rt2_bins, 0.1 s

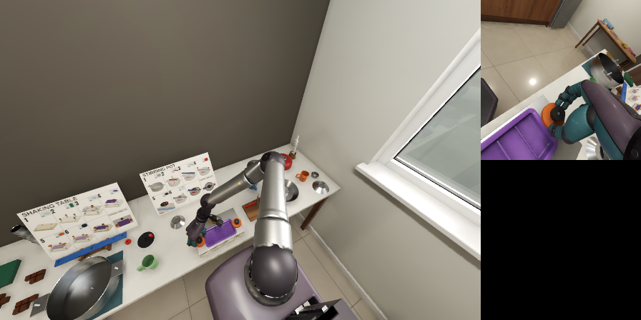R 373 168 114, -2 1 -100, -38 93 1, 36, tips 16 21 125, 23 72 126, 6 72 125, -10 42 59, -22 41 53. Base. Camera 15 115 990, 63 -32 -71, -46 -89 0

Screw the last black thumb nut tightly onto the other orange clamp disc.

0 128 128 128 128 129 173 155 127 129 128 128 128 128 128 128 128 128 128 128 127 128 127 128 128 128
